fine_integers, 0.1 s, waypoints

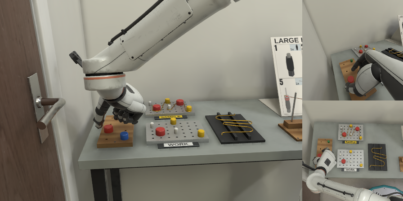R 722 -45 879, 57 -10 -81, -16 -99 1, 31, tips 21 30 177, 21 102 179, 9 62 105, -14 57 94, -30 55 85. Camera 222 514 1196, 49 -80 -33, -86 -51 -3
72215,-4511,87867,29301,-2370,9393,3067,2105,3028,17671,2141,10241,17852,890,6210,10465,-1377,5703,9385,-3026,5509,8476

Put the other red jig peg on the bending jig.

72224,-4488,87295,29304,-2303,9532,3077,2121,2932,17667,2098,10203,17844,874,6272,10453,-1380,5699,9326,-2996,5515,8490
